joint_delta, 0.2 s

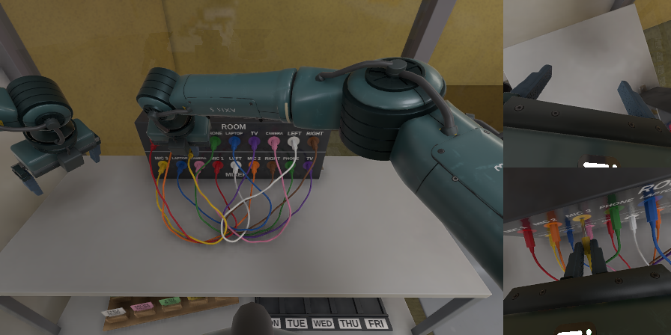R joints 98 -13 -103 59 -103 71 -103, 564 142 941, 48 4 -88, 1 -100 -4, 13. L joints 113 61 -119 107 -111 85 -76, 493 389 939, 26 40 -88, 84 -55 0, 110. Torso joints 348. Base. Head 0 41. Camera 113 0 1284, 75 0 -66, 0 -100 0

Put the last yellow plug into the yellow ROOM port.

R496495499483501496489487 L500499500499500499500500 B500500500
